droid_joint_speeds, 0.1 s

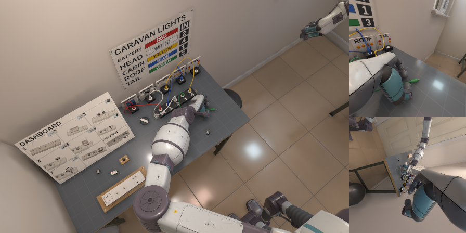R joints 111 80 -86 91 135 -63 -118, 710 -477 1121, 62 17 -77, -26 97 1, 8, tips 24 38 133, 26 79 135, 9 55 93. L joints 91 43 -96 90 109 -25 5, 709 22 814, -31 -50 -80, -85 53 0, 9, tips 24 -38 134, 26 -79 135, 9 -55 93. Torso joints 481. Base. Camera 366 461 1911, 34 -22 -92, -53 -85 0

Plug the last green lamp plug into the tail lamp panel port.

[-0.01, 0.00, -0.01, 0.02, -0.01, 0.02, 0.01, 0.93, 0.000, 0.000, 0.000, 0.000, 0.000, 0.000, 0.000, 0.000, 0.000, -0.03, -0.06, -0.08, 0.01, -0.09, 0.11, 0.10, 0.93, 0.000, 0.000, 0.000, 0.000, 0.000, 0.000, 0.000, 0.000, 0.000, 0.008, 0.000, 0.000, 0.00]
